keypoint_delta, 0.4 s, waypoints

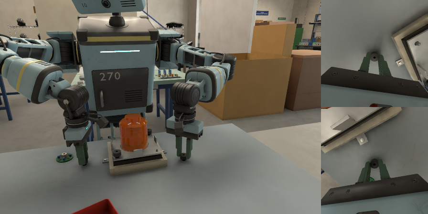R -260 380 619, 1 100 0, 6 0 -100, 24. L 74 379 641, 0 100 0, -86 0 51, 23. Base. Camera 404, 0 31 95, 100 1 0

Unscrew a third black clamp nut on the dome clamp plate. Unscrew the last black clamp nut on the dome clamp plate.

R500500500498500513500500487 L500500500489501507511501493 B500500500
